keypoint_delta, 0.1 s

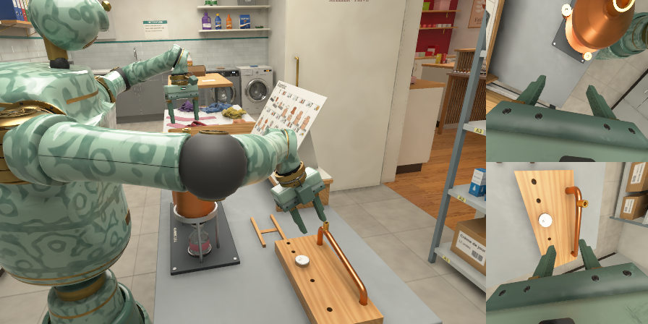R 153 409 643, 39 92 0, 87 -37 33, 45. L -218 261 1114, 4 100 -8, -87 0 -49, 79. Base. Camera 582, -1 36 93, 100 3 0

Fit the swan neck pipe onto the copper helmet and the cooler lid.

R530542488514498509515489492 L500500500 B500500500
